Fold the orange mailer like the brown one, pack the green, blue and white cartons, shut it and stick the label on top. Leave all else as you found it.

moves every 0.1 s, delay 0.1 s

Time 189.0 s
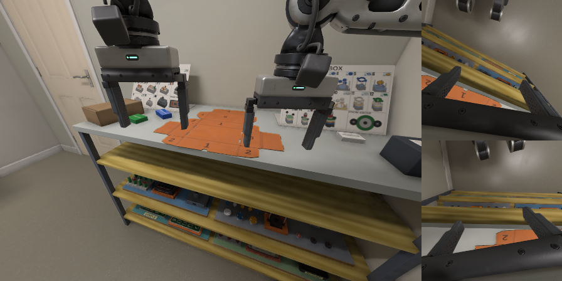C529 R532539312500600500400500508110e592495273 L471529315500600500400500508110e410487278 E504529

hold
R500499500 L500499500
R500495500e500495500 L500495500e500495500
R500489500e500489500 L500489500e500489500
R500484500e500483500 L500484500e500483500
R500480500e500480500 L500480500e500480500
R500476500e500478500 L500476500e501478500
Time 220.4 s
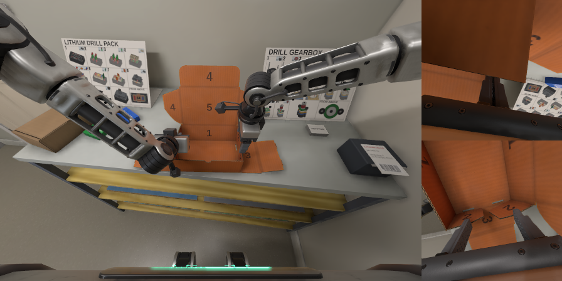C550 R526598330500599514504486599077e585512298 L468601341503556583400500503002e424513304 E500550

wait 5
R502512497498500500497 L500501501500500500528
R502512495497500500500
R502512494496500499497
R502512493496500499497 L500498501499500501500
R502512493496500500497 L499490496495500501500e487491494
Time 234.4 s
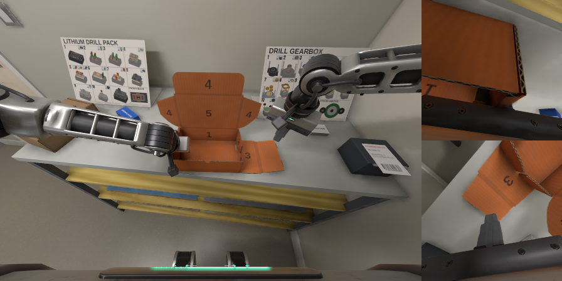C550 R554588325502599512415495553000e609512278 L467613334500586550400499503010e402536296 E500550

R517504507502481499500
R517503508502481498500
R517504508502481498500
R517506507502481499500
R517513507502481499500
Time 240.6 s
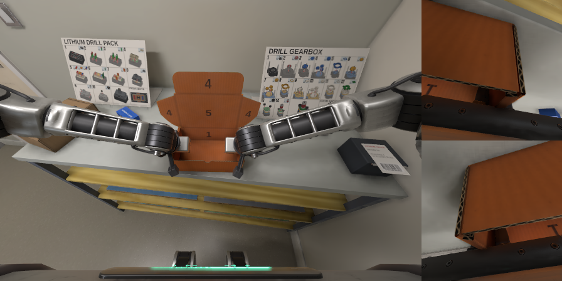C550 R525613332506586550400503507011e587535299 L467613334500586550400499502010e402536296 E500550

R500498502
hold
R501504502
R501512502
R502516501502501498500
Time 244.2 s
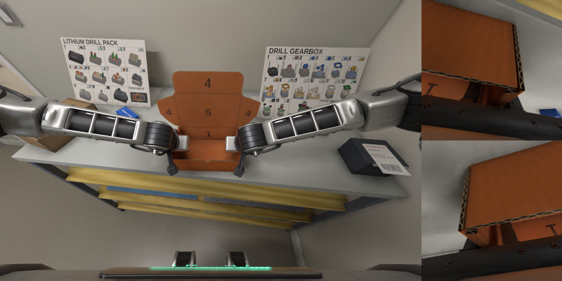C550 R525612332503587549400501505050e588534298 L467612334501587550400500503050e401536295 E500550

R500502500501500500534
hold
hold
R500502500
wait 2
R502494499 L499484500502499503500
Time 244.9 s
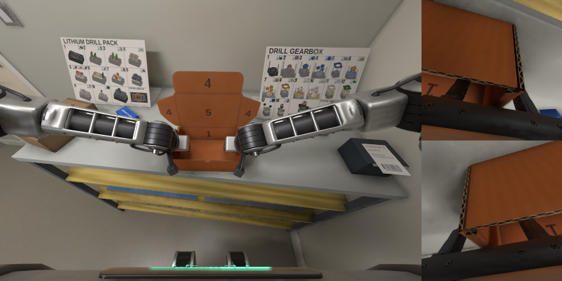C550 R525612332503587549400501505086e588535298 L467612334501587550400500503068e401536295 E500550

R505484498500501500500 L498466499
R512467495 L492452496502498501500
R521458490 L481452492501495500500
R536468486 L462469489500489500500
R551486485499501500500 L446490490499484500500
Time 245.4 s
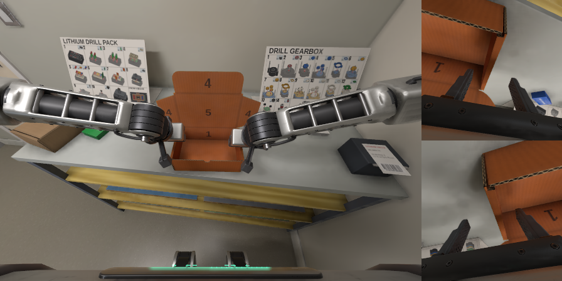C550 R532598329503587549400501506086e600526290 L462593332497585552400498497068e393526289 E500550

R558500493 L441504505498481500500
R559505505499501500500 L444508524499480500500
R558508517 L450510539499481500500
R557509524499501500500 L455510546499482499500e503501503
R556509527 L457510549499483499500
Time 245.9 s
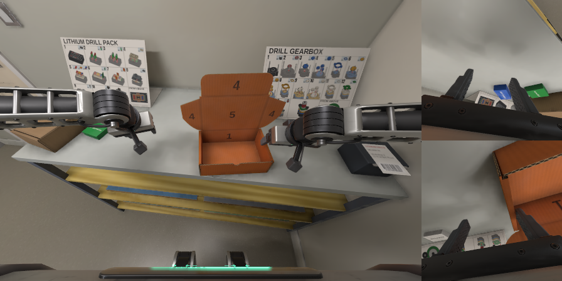C550 R562599330504588548400500507086e619527267 L433595342480587545407498464068e385527281 E500550

R555509528499501500500e509501481 L459510550500483500500
R554509528e505499489 L460510549500483500500
R554508529e502500495 L461509549500484500500
R553508527499501500500 L462509547499485500500
R550508526 L465509544499485500500
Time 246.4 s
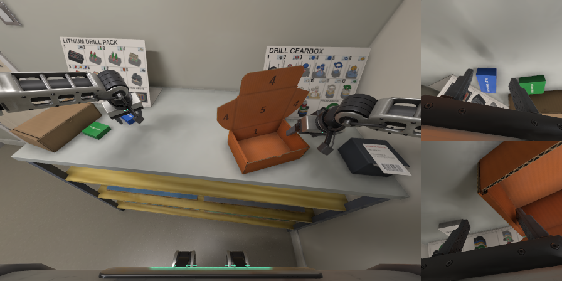C550 R592603345504588547400500508086e622527261 L411600368468588536423498437068e394530290 E500550

R549508527 L470509539500487500500
R551510526 L476509531500489500500
R544512522499501499500 L486507519500493500500
R532514517
R517510509
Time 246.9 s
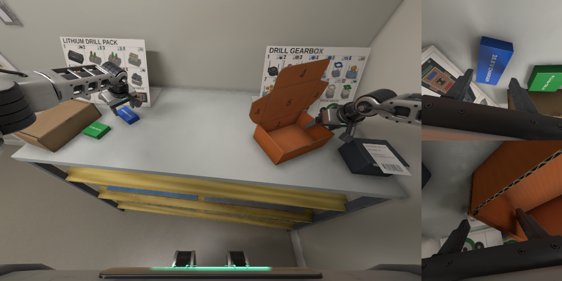C550 R616608357504589545400500510086e619530268 L398604383463588528436497423068e408536299 E500550

R507504503
hold
hold
hold
hold
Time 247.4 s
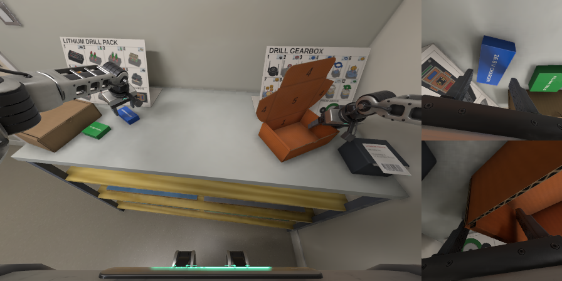C550 R619610359505589545400501510086e618531269 L398604383462588528436498423068e408536299 E500550

hold
L500500499
hold
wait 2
R491494498 L499510501
R482487496 L498519501
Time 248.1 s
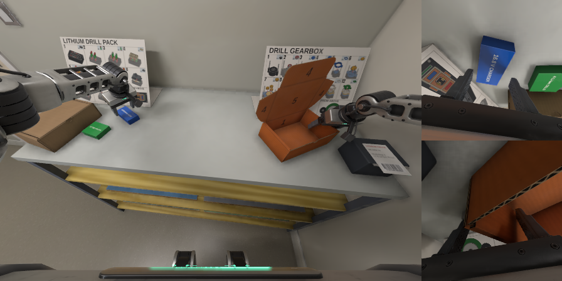C550 R618610358505589545400501510086e619530268 L398605383462588528436498423068e408537299 E500550

R475487494 L498523501
R474492491e502491495 L499519501
R478497488 L501512500
R483499487
R486501485 L500500500
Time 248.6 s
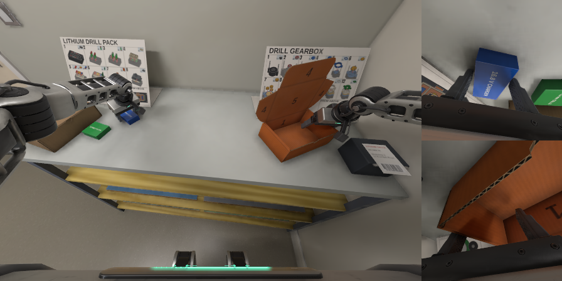C550 R606606353505589545401501510086e620527265 L398613384463588528436497423068e411542300 E500550

R486501484
R487500482
R488500483
R492500490
hold
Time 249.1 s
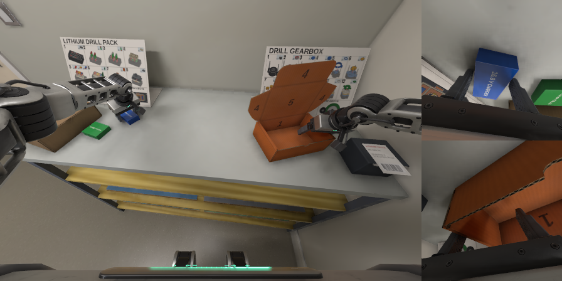C550 R600606345505589545400500510086e623527260 L398613384462588528436498423068e411542300 E500550

hold
hold
R496500499500500500497 L500500500500500500497
R492500498
R489500497500499500497 L500500500500500500497
R488500496
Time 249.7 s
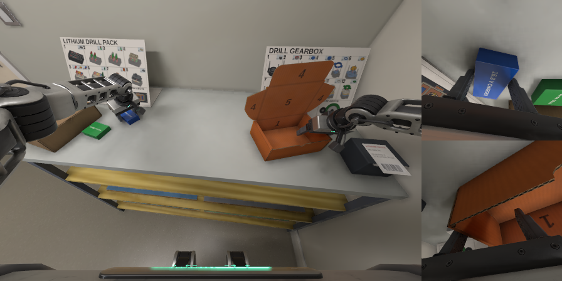C550 R598606345505589545400500510080e622527260 L398613384462588528436498423062e411542300 E500550

R485500495500499501497 L500500500500500500497
R482500495
R479500494500500500497 L500500500500500500497
R475500493
R467500490500499500497 L500500500500500500497
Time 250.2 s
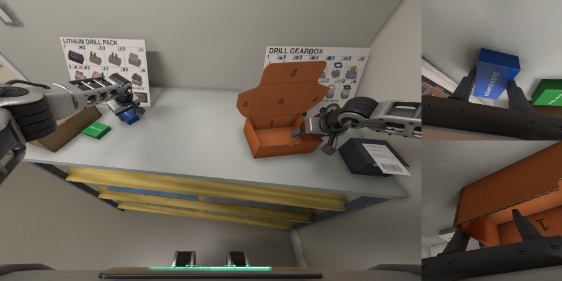C550 R588606342504589545400500509074e622528262 L398613384463588528436498423056e411542300 E500550

R460501488e492497516 L500498499
R456501487500498500497 L502484496500502500500
R457500488 L504470492500504500500
R461500488500499500497 L510469481500508500500
R464500489500499500500 L516476470500512500500
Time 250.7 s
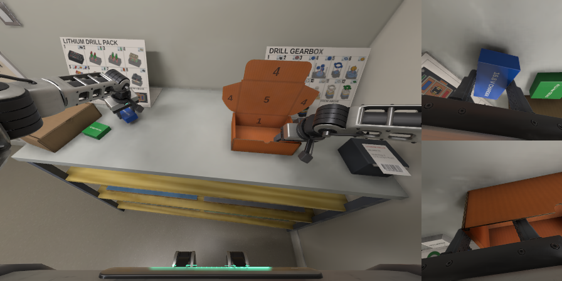C550 R567606336503589545400500507065e617527272 L399606381464588530433498426054e402535296 E500550

R464500489500499500497 L521482462500516499500
R460500488500499501500 L525486455500519499500
R457500488500498501497e477499527 L528489450500521499500
R456500487 L528491448499522499500
R456500487500499500497 L528491448499522499500
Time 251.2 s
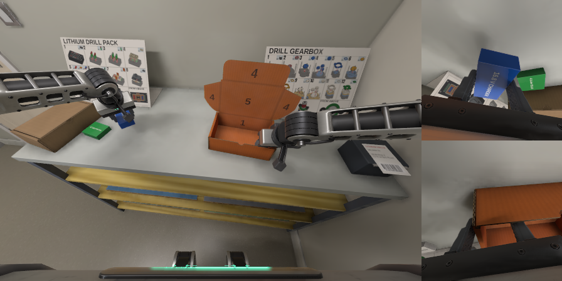C550 R546606330502589546400500504059e606528285 L411597358476588541412499452054e383528278 E500550

R456500487500498500500 L529491447499522499500
R460500488500498500497 L529490448499522499500
R469500491 L529491449499521499500e485498469
R480500494500500500497 L526492454500519499500e488498473
R491500497 L522493462500516500500
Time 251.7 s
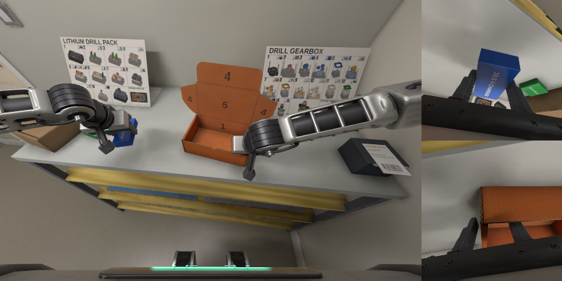C550 R526605324501589546400500503050e592530296 L426591331495589546401500489054e373527261 E500550

R498500500500499501497 L514495474500511500500
R501501500 L507499487499505500500
R501500500500500500497 L502500497
hold
R500500501500500500497
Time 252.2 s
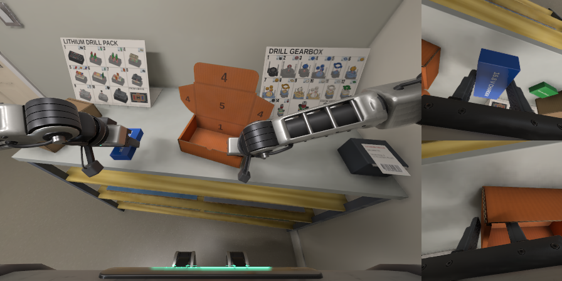C550 R524606324501589546400499502044e591531296 L431591322501589546400500502054e372528257 E500550

R500500500
R500500500500500500497
hold
R500500500500500500497
hold
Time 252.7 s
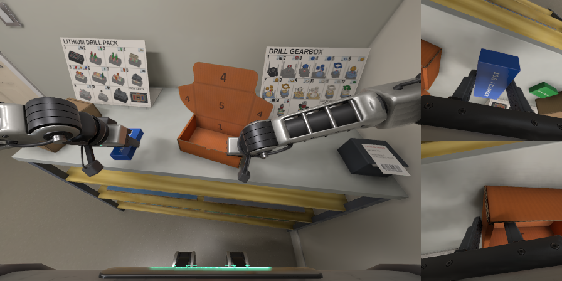C550 R524606324501589546400499502035e591531296 L431591322501589546400500502054e372528257 E500550

R500500500500500500497
hold
R500500500500500500497
hold
R500500500500500500497
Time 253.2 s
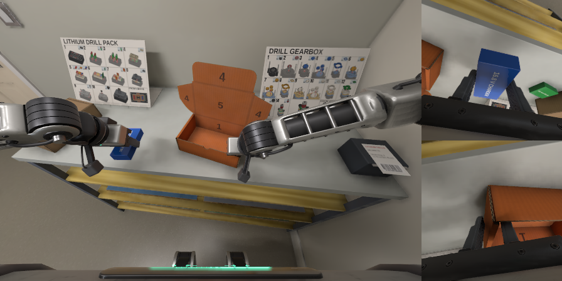C550 R524606324500589546400499502029e591531296 L431591322501589546400500502054e372528257 E500550

hold
R500500500500500500497
hold
R500500500500500500497
R500500500500498500500
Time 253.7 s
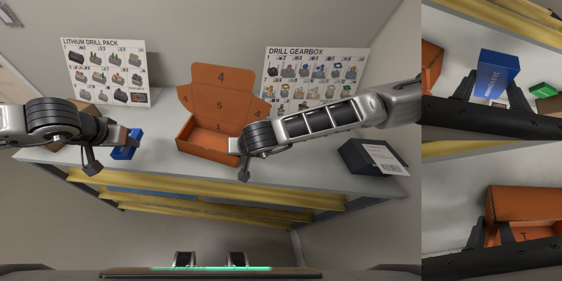C550 R525606324501589546400499502020e591531296 L431591322501589546400500502054e372528257 E500550

R499500500500494500497
R498500499500491500500
R498500499500488500497
R497500499500486500500
R498500499500486500497
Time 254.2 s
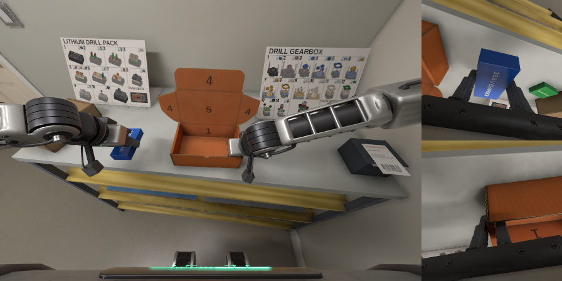C550 R524606324494589545401500487014e594530295 L431591322501589546400500502054e372528257 E500550

R498500498500487500500
R498500499500489500497
R498500499500492500500
R499500500500496500500
hold
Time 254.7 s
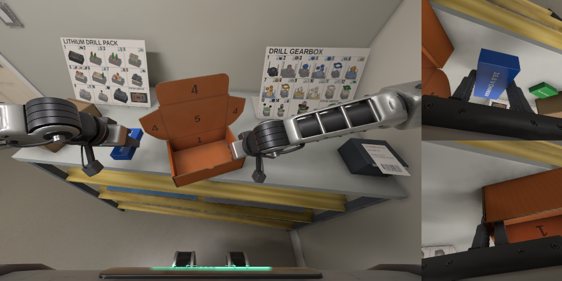C550 R523606323485589543405500468009e596528293 L431591322501589546400500502054e372528257 E500550

hold
R501500500500505500500
R503500499500510500500
R503500498500513500500
R504500498500514500500
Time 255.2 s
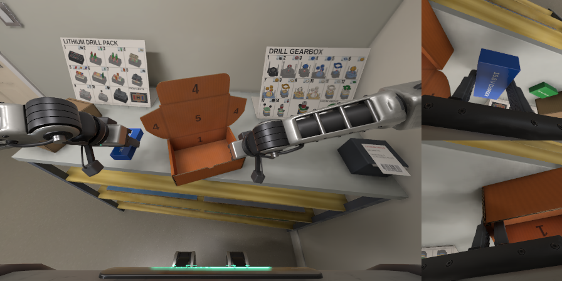C550 R523606323489589544403500477009e595530294 L431591322501589546400500502054e372528257 E500550

R504500498500514500500
R503500499500513500500
R502500499500510500500
R502500499500508500500
hold
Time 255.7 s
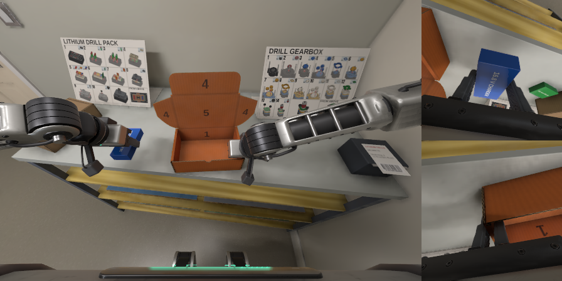C550 R525606322499589545400500499009e592532296 L431591322501589546400500502054e372528257 E500550

hold
hold
R500500500500500500540
R500500500500500500540
R500500500500500500540
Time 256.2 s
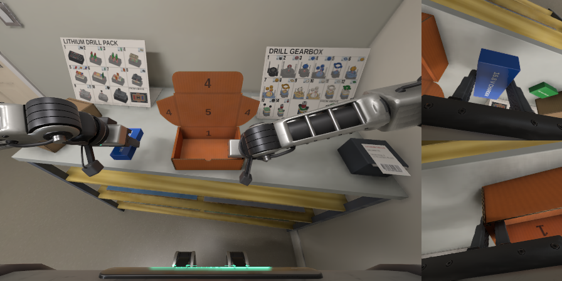C550 R525606322500589545400500501042e592532296 L431591322501589546400500502054e372528257 E500550

R500500500500500500536
hold
hold
R501490500 L504496500
R503474500e506480496 L510488501
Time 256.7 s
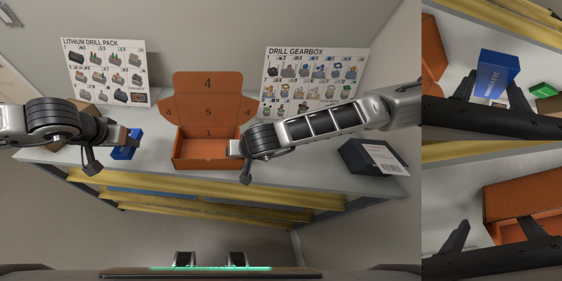C550 R525606322501589545400500502085e593531296 L431591322501589546400500502054e372528258 E500550

R514464500 L518485503
R532466500500501500500 L525487504
R547477503 L532491504
R555492508500502500500 L537494505e521489538
R558502515500502500500 L539498506e525490540
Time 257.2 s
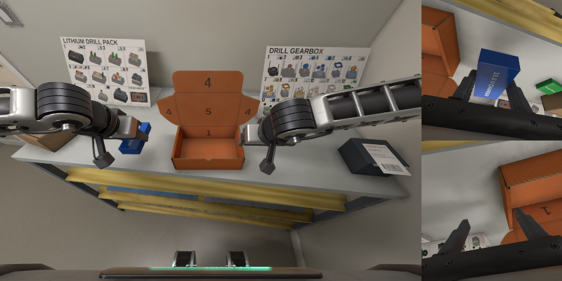C550 R540591323501589546400499502085e610522280 L444584323501589546400500502054e379523272 E500550

R558506521500502500500 L539499506e529493539
R556507524500502500500 L539500506e530496536
R554508526500502500500 L539500506e532496533
R554508528500502499500 L540499506
R554508528500502499500 L540499506
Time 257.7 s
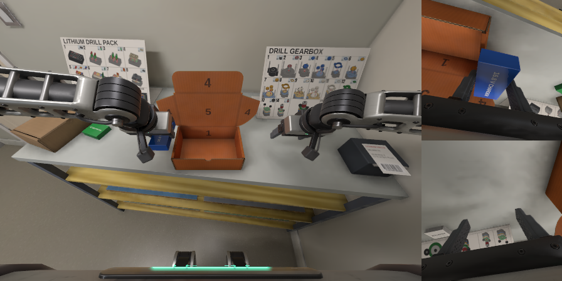C550 R570594334502589545400499506085e621525263 L465584326501589546400500502054e397521291 E500550

R554508528500502500500 L539499505
R554507528500502500500 L539500505
R553507528500502500500 L539501506
R553508528500502500500e497501507 L538502506
R553508528500502499500e495500511 L535503505
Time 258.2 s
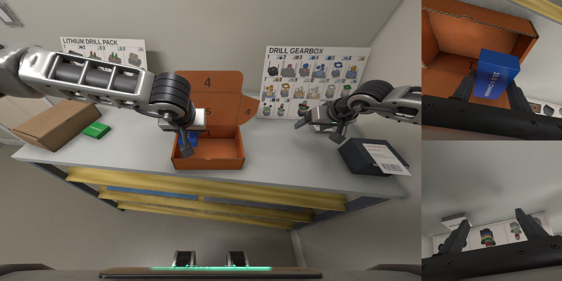C550 R599599349503589545401499510085e622527261 L486584329501589546400500502054e417521303 E500550

R552508528501502499500e493503515 L530506504
R546510524e492506517 L524510504
R535513518500501499500 L517514503
R521511511500501499500 L509512501
R508506505 L503506500
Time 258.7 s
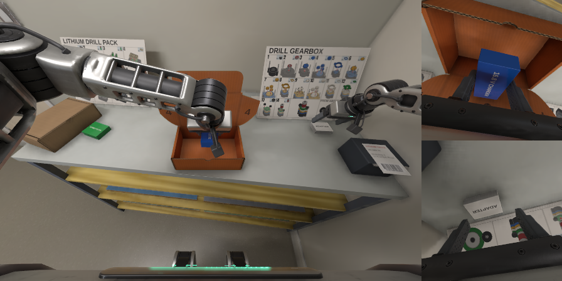C550 R622604361505589545401500513085e618530269 L499590331501589545400500502054e428525306 E500550

hold
hold
L500499500500499500500
hold
hold
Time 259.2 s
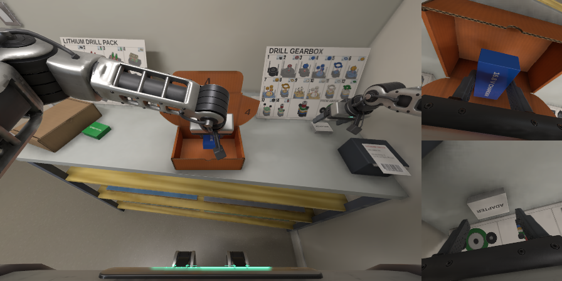C550 R623605362506589545401500513085e618530270 L499591331500589546400500501054e429525306 E500550

R500508499 L500514498
R500516499 L501529497
R500519500 L501540498
R500515501 L500541499
R500508500 L499535499
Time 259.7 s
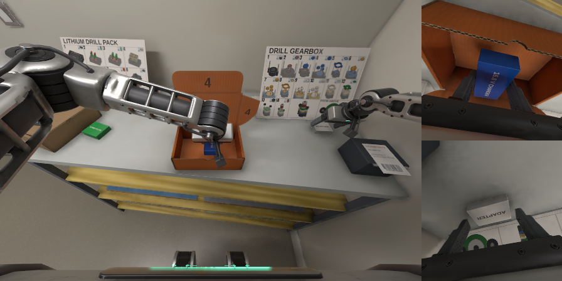C550 R623611362506589545401500513085e617533271 L500603331500589545400500501054e431534307 E500550

L500526499
R500500500 L500514500
hold
hold
R500500500500500500497 L500500500500500500510
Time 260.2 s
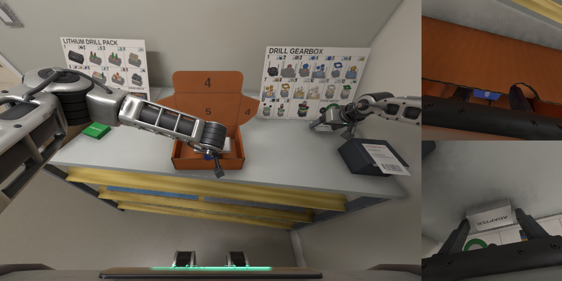C550 R624613362506589545401500513085e617534272 L500613330500589546400500501054e432538307 E500550

R500500500500500500496
hold
R500500500500500500497
hold
R500500500500500500497
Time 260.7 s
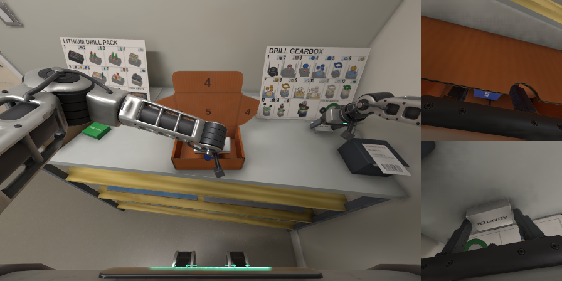C550 R624613362506589545401500513078e617534272 L500613330500589546400500501064e432538307 E500550

hold
R500500500500500500497
hold
R500500500500500500497
hold
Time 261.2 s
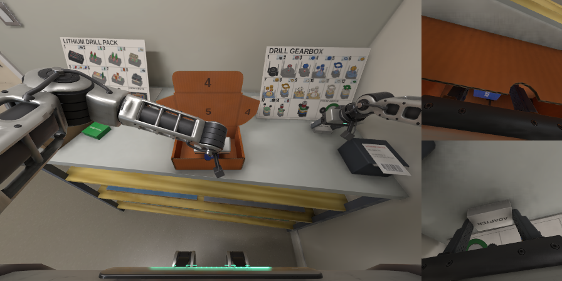C550 R624613362506589545401500513072e617534272 L500613330500589546400500501064e432538307 E500550

hold
R500497500 L500497500
R500482500 L500482500
R499465500 L498464500
R498451498500501500500 L489452499500497499500
